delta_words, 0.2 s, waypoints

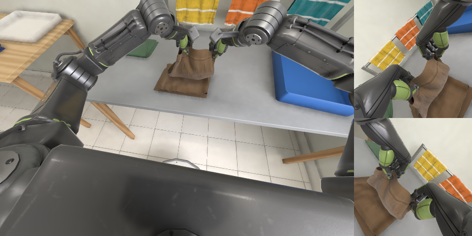R 153 316 456, -3 98 20, -24 -20 95, 0, tips 17 49 120, 26 58 126, 4 58 126, -12 51 121, -27 53 110. L 36 315 479, 10 98 18, -56 21 -80, 0, tips 23 -49 121, 21 -64 128, 5 -49 123, -13 -49 122, -28 -51 109. Base. Head 10 62. Camera 504, 0 88 47, 100 0 0

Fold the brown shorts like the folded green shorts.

R left 2 down 7 near 11 tipaway 2t503523486i494480491m501489494r500500500l500500500 L left 2 down 7 near 11 tipaway 2t497474484i499528488m500504497r500500500l500500500 B500500500
